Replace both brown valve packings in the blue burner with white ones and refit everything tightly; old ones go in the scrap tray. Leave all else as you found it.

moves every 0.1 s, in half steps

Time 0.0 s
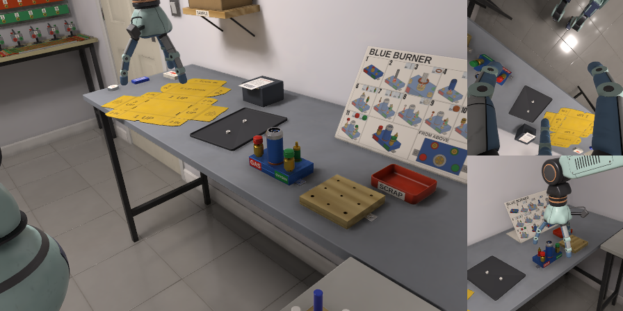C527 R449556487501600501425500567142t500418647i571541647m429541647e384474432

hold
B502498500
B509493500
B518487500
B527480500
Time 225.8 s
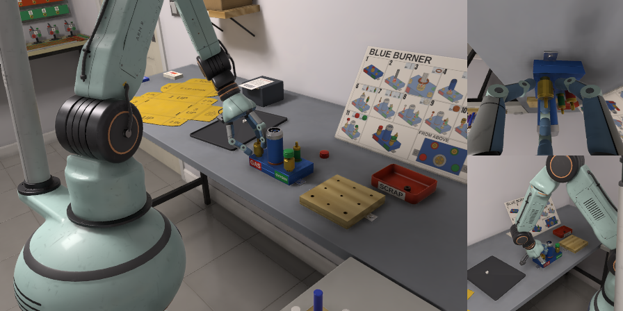C527 R504615498540584462591469527035t500475647i522513647m478513646e459491479

R501500499493484507500t500505500i495497500m504498500
R501500499486472514500t500505500i495497500m504498500
R500500500479456522500t500505500i495497500m504498500
R500500500470434532500i500499500m504497500
R500500500461416540500t500503498i496496497m504498498
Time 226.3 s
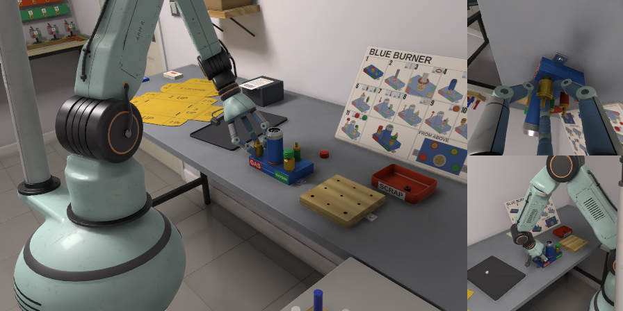C527 R504615498539584462579491561026t500480647i518512648m481510647e459491478

R500502500457410542500t500506497i492493496m508496496
R500502500456406543500t500507497i490492495m509497496
R500500497456406543500i492491496
R500500497457406545500t500507497i494491497
R500500497456406543500i495490497m507498497
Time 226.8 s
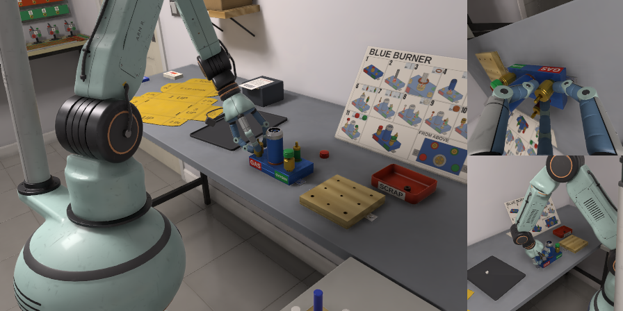C527 R504615499539584462500541591024t500480647i516513646m483509646e459491478

R501500499456408543500i495490497
R501498499457408542500i496491497m505498498
R500498500457408542500t500506497i497494498m503499499
R500498500456406543500
R500502500456406543500i496498499
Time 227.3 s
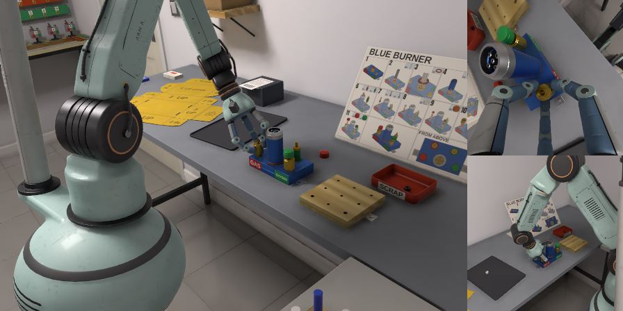C527 R504615498539584462420551532025t500479647i518508646m482510646e459491478

R500502500457408542500t500507497i495498499m505498499
R499502499457408542500t500507497i493497498m506497498
R500502497456408543500t500508497i492496497m507497498
R500502497456406543500i492495496m508498498
R500502497456408543500m508499498
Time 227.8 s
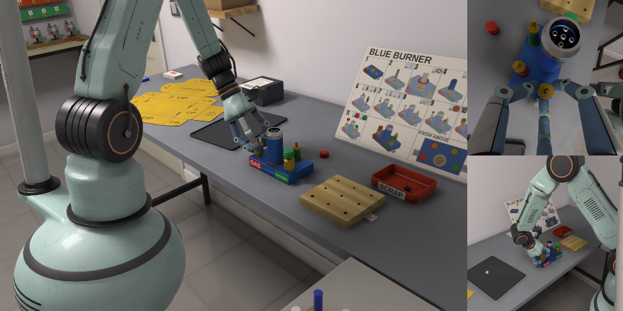C527 R504615499539584462419512442024t500481646i518510647m481508645e459491478

R500500497456406543500t500506497m509500498
R501500499457408542500
R501500499460414539500
R500502497474446525500
R500502497490480510500t500504499i491492495
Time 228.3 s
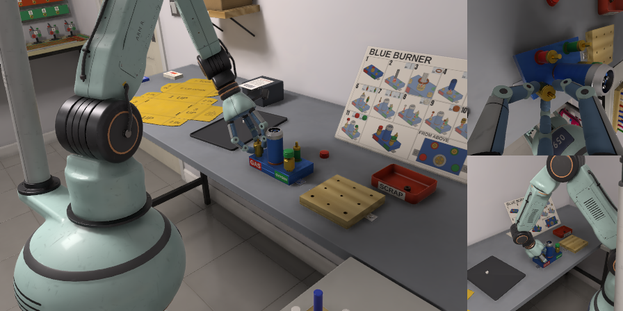C527 R504615499540584462482467407023t500482645i518511648m483511646e458491478

R500502497497496503500
hold
hold
R500502497499504499500t500504499i493494496m505498498
R499502499500506497500t500501500i498498499m502499500
